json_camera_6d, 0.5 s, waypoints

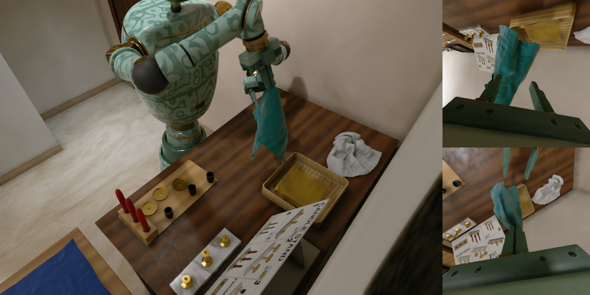R 144 -189 825, 37 72 59, 80 -57 19, 2. L 164 -151 1009, 23 92 -32, 97 -19 15, 58. Base. Camera 897, -2 -69 -72
{"right": {"position": [0.144, -0.189, 0.825], "rotation": [-0.471, -0.401, 0.785, 0.800, -0.569, 0.189], "gripper": 0.002}, "left": {"position": [0.164, -0.151, 1.009], "rotation": [-0.078, 0.342, 0.936, 0.969, -0.193, 0.152], "gripper": 0.058}, "base": [0.000, 0.000, 0.000]}

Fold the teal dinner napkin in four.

{"right": {"position": [0.141, -0.189, 0.827], "rotation": [-0.437, -0.499, 0.748, 0.839, -0.526, 0.140], "gripper": 0.003}, "left": {"position": [0.165, -0.152, 1.010], "rotation": [-0.070, 0.340, 0.938, 0.975, -0.177, 0.137], "gripper": 0.058}, "base": [0.000, 0.000, 0.000]}
